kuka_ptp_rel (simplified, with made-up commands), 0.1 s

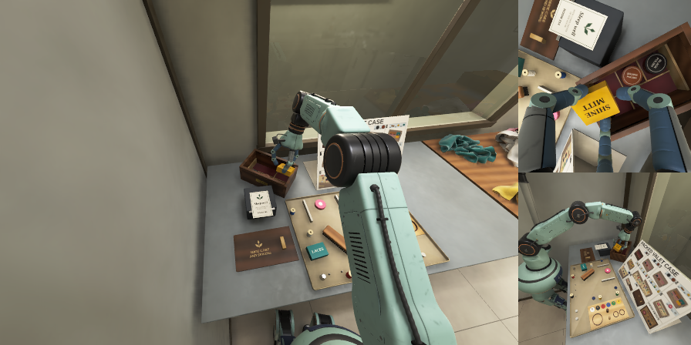R joints -9 49 49 15 91 -1, 561 162 140, -32 23 -92, 94 17 -29, 52, tips 0 -36 146, 24 14 145, -33 20 147. Torso joints 268. Base. Camera 51 217 665, 66 6 -75, 9 -100 0

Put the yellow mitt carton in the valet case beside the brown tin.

PTP_REL {A1 -0.31, A2 0.93, A3 -1.21, A4 0.45, A5 0.33, A6 -0.62}
GRIP(37.6)
SET_middle({middle_x -0.9, middle_y 0.0, middle_z 0.0})
